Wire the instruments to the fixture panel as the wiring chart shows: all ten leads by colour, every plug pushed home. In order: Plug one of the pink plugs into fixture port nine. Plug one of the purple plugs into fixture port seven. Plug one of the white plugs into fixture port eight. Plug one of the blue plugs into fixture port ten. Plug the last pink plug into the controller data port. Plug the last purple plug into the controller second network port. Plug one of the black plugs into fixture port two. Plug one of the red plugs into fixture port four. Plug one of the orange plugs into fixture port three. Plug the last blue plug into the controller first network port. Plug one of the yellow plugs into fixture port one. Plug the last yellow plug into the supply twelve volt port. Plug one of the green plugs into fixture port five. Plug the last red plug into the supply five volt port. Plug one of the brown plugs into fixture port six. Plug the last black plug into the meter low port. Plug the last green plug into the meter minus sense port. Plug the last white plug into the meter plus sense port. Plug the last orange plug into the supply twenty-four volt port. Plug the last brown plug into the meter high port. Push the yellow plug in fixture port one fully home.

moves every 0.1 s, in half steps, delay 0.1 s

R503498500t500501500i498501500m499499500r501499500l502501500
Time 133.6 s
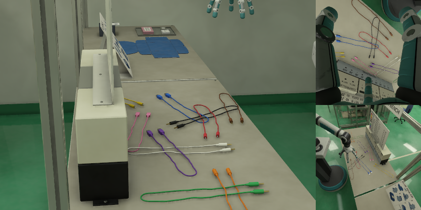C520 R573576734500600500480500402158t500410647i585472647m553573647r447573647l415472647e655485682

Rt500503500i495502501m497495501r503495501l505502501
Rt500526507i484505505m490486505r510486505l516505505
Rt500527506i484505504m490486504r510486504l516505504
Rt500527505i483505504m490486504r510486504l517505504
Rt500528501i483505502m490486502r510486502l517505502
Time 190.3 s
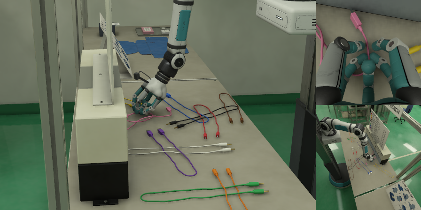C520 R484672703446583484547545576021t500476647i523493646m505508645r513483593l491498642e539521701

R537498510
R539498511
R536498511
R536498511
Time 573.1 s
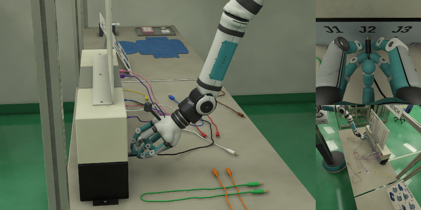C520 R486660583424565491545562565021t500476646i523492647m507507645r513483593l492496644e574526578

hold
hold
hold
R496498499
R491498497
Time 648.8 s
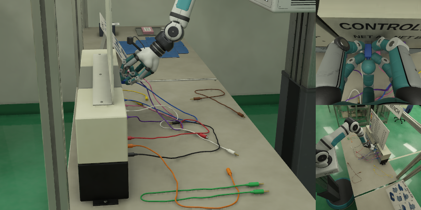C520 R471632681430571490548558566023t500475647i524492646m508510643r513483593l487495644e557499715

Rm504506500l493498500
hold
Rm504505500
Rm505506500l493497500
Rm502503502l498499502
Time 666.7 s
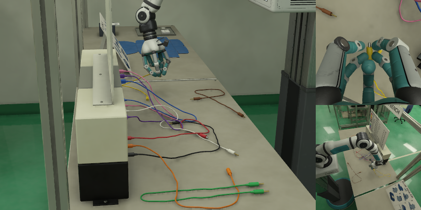C520 R505644751521594473407527523024t500475647i524492646m510509644r513483593l493497641e544498765

R578486540499508499500
R576490524500508497500
R571496503501506499500
R566502476500504500500
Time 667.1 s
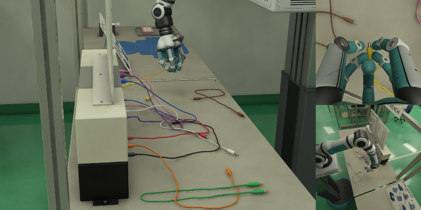C520 R521643756520594472408528529024t500475647i524492646m510509644r513483593l493497641e548490769

R560508452500504500500
R559512437
R554512430500502500500
R554512427499504499500
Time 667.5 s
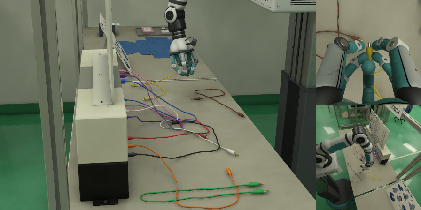C520 R534645743519594472409527531024t500475647i524492646m510509644r513483593l493497641e548488761

R554514427499504499500
R555514429500504500500
R555514429
R554514427499502501500
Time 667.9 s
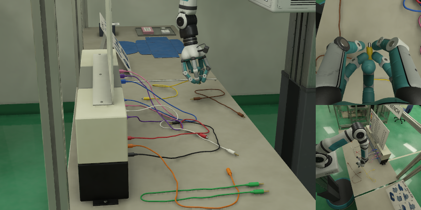C520 R545649727519594472410528533024t500475647i524492646m510509644r513483593l493497641e549489748

R551516427497502500500
R548516427499502499500
R542516425
R540518422499502501500
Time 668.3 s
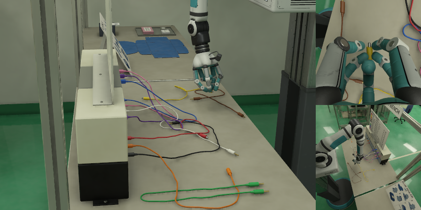C520 R554652713519594471410528534024t500475647i524492646m510509644r513483593l493497641e550491736

R535520421
R534520419
R532520421499498499500
R532520421
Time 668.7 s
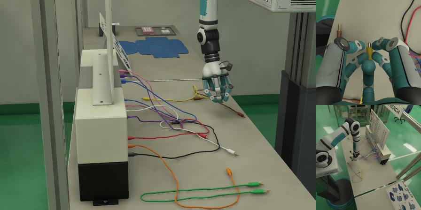C520 R562657695518594471410528535024t500475647i524492646m510509644r513483593l493497641e556496719

R530522424
R526526434
R522532450
R514536467
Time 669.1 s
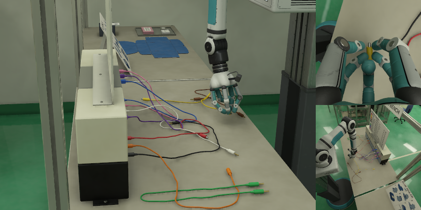C520 R568663679519594472410528534024t500475647i524492646m510509644r513483593l493497641e563501705

R508536483
R504530496
R501522501
R501514501
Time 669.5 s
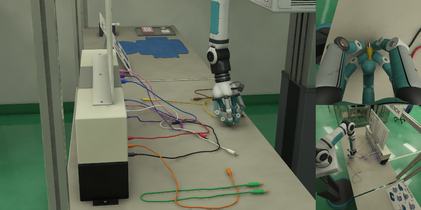C520 R570671675519594471410528534024t500475647i524492646m510509644r513483593l493497641e565511700

R501508501499500501500
hold
hold
hold
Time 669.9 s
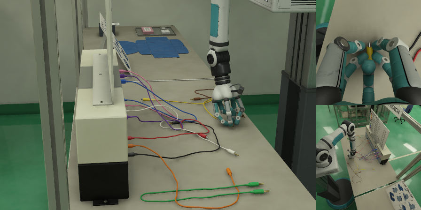C520 R570672675518594471410528534024t500475647i524492646m510509644r513483593l493497641e564512700

Rm504506500l493498500
hold
Rm504506500
Rm504506500l492497501
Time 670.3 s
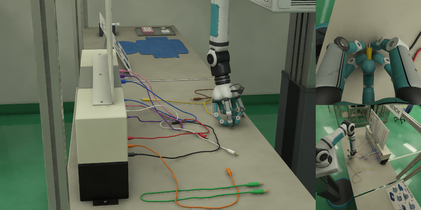C520 R570672675518594471410528534027t500475647i524492646m513513644r513483593l489495640e564512700

Rm501503501l491497503
Rm499501502l494498504
Rm497499502l499500503
Rm495498501l500501502
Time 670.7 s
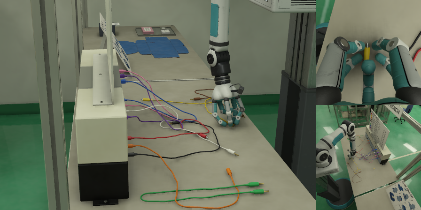C520 R570672675518594471410528534029t500475647i524492646m514517645r513483593l480493644e564512700

Rm494497500l500501501
Rm493498500l500500501
Rm494499501l500500501
Rm497502501
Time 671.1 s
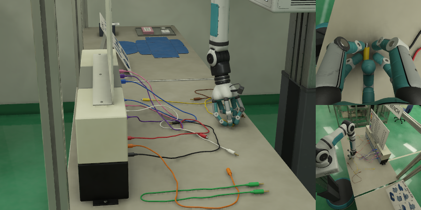C520 R569672675518594471410528534026t500475647i524492646m509513646r513483593l480493646e564511700

Rm500505501l500500501
R503496506m502508500
R502488510m502507500
R496470516m504506499
R495454523m502499500
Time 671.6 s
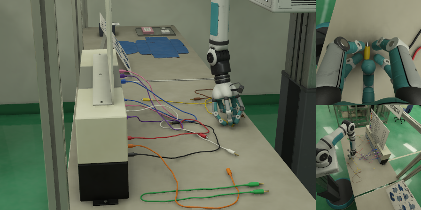C520 R569670676518594471410528534030t500475647i524492646m511520646r513483593l480493647e564508701

R496440531500496500500m501497500
R492434539500492500500m499496501
R486440542499484499500
R482454540497474497500
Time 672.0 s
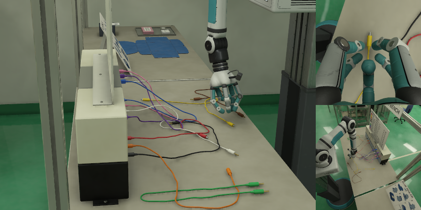C520 R567657683519594471409528530029t500475647i524492646m512517647r513483593l480493647e562496709

R479472535496462496500
R476486529497456494500
R473494526497450494500
R470498529497444494500
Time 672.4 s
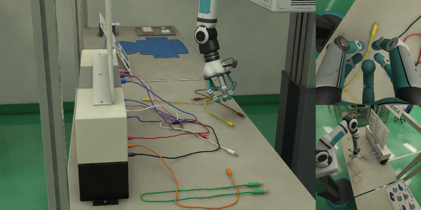C520 R562652690530592475405531502028t500475647i524492646m512516647r513483593l480493647e558494716

R467498532497440494500
R464498532498440493500
R466498531500440492500
R467498530500438492500
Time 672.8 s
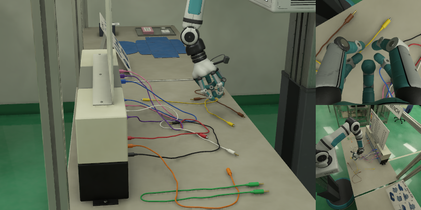C520 R554652696543590490415536460028t500475647i524492646m512516647r513483593l480493647e554499719

R467498530500438494500
R467498530501440493500
R467498527501440493500
R467498527503440494500
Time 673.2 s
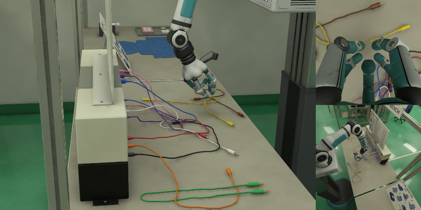C520 R547652703548587511444540427028t500475647i524492646m512516647r513483593l480493647e553504717

R468498528504440493500
R470498527504438493500
R470498527505438494500
R470498527507440495500
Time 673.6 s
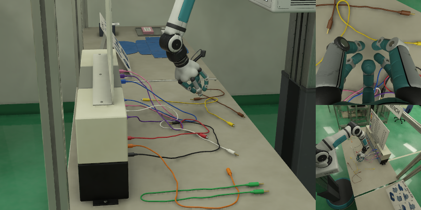C520 R540651709544585531479543412028t500475647i524492646m512516647r513483593l480493647e554508715

R471498528506440497500
R471498528506440497500
R471498528508440497500
R471498528507438498500
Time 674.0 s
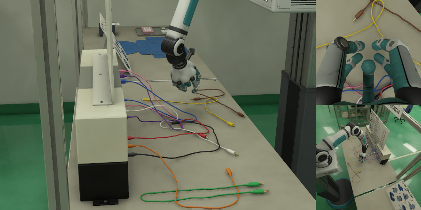C520 R531651716525581553525547416028t500475647i524492646m512516647r513483593l480493647e556511710

R473498529507438498500
R474498528508440500500
R474498528507440501500
R474498531507438501500
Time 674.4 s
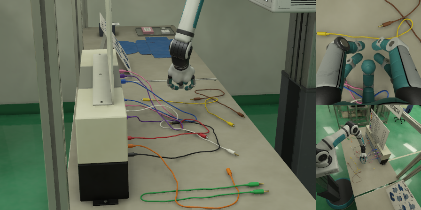C520 R524651721503578563556551435028t500475647i524492646m512516647r513483593l480493647e558510708

R474498534509438503500
R473498532507440504500
R474498531504440504500
R476498532504440504500
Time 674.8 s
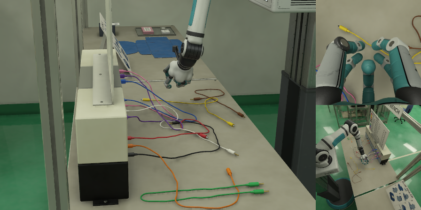C520 R517651727473574562578554469028t500475647i524492646m512516647r513483593l480493647e559507708

R477498533506442505500
R479500532505444507500
R479500532503446506500
R479500532503446506500
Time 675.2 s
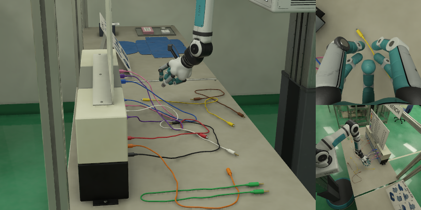C520 R509650734444570544581558511028t500475647i524492646m512516647r513483593l480493647e554506715

R479504532503448506500
R483516530500454506500
R487530526500462506500
R492542517500474503500
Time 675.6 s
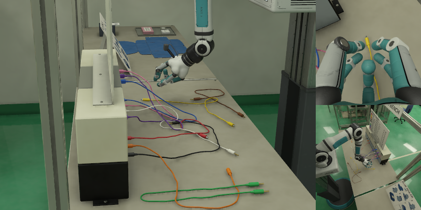C520 R503653739429566522569560540028t500475647i524492646m512516647r513483593l480493647e547511727

R499546510499486501500
R503538506499494501500
R502524504
R502512504500500500500
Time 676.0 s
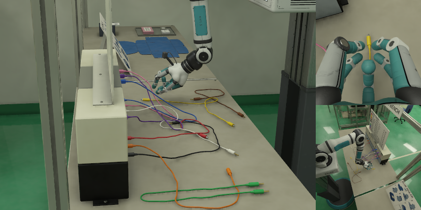C520 R502661740426565515564561547028t500475647i524492646m512516647r513483593l480493647e545518730

hold
R503498503
hold
R500498503
R494500503500498500500
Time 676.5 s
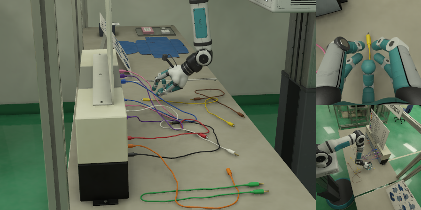C520 R502663741426566515564561547028t500475647i524492646m512516647r513483593l480493647e545520730

R486504506500496500500
R478510509500494500500
R469514512500492500500
R467518513500492500500
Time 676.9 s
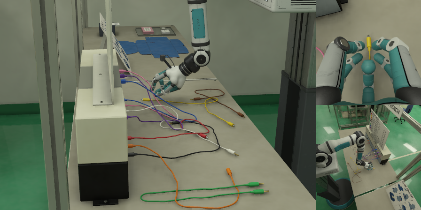C520 R499664741426566514563561548028t500475647i524492646m512516647r513483593l480493647e544521733

R469522510500494500500
R478524506500496500500
R489524503
R497520503
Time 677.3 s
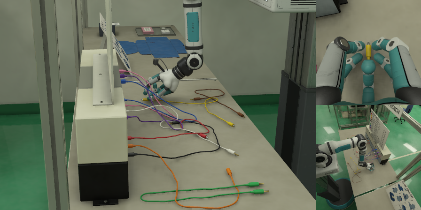C520 R492669743425566510560561552028t500475647i524492646m512516647r513483593l480493647e542526737

R500514503
R500508503l500501500
R500508503m499503501l499503501
Rm498505501l497505501
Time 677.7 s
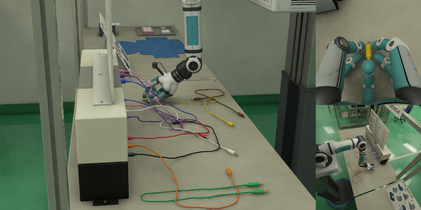C520 R491672743425565510560561552027t500475647i524492646m513514646r513483593l482492646e542529738

Rm497508502l495507502
Rm496511502l493509502
Rm495512503l491509503
Rm494510503l494510502
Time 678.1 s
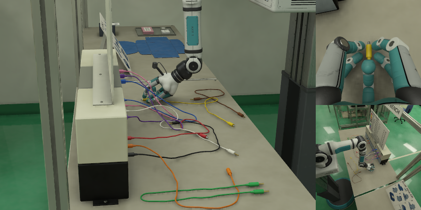C520 R491672743425565510560561552028t500475647i524492646m513515646r513483593l482493646e542530738

R502510504499500499500m491495498l509507496
Rm489489492l513507492
Rm490491492
Rm494498496l503503498
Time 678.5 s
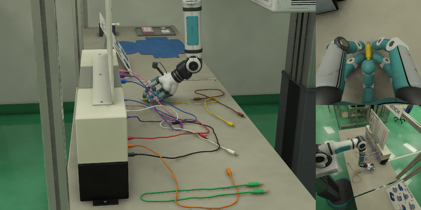C520 R491673743425565510560561551023t500475647i524492646m509510643r513483593l489496643e542530738

Rm493501498l500504499
Rm493500498l500504500
Rm493498497l501504499
hold
hold
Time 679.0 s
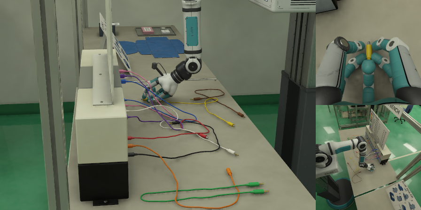C520 R491673743425565510560561551023t500475647i524492646m509510643r513483593l489497642e542530738

Rm495495499l508503498
Rm491490492l513504491
hold
Rm490492491l511506490
Rl510507492
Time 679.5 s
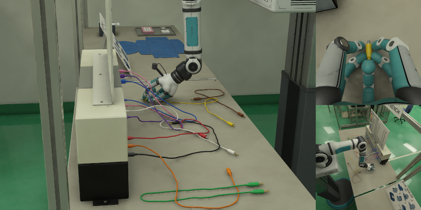C520 R491673743425566510560561551023t500475647i524492646m510508643r513483593l491495642e542530738

Rm490493493
hold
hold
hold
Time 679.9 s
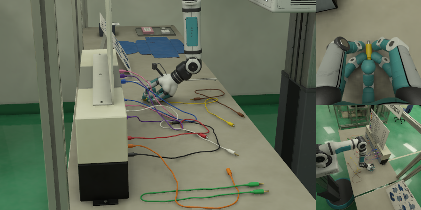C520 R491673743425566510560561551023t500475647i524492646m510508643r513483593l491495641e542530738

R501490501
R501482501
R501476501
R503470503
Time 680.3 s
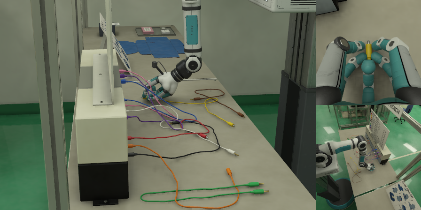C520 R491670743425566510560561551023t500475647i524492646m510508643r513483593l491495641e542527738

R501462501
R501460501
R501468501
R501478501
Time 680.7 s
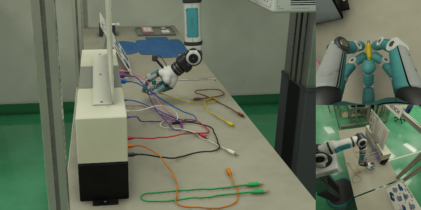C520 R491663743425566510560561551023t500475647i524492646m510508643r513483593l491496641e542521738

hold
R500496503
hold
hold
R507490501
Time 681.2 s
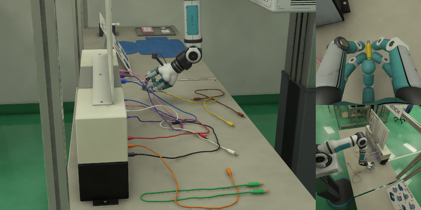C520 R491662743425566510560561551023t500475647i524492646m510508643r513483593l491496641e542519738

R511480500
R518468495500502500500
R525456493500504500500
R533448487500504500500
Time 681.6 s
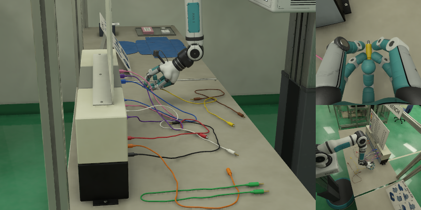C520 R494657742425566510561561551023t500475647i524492646m510508643r513483593l491496641e544512736

R540444480500504500500
R550448470
R557456460
R565464448
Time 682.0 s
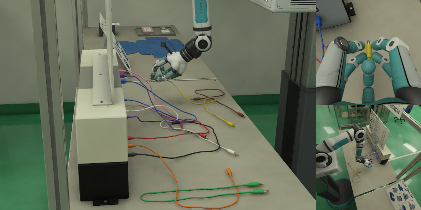C520 R502647738426566512562561549023t500475647i524492646m510508643r513483593l491496641e548504730

R569470441
R570472437
R568474435500498500500
R565480432500494500500
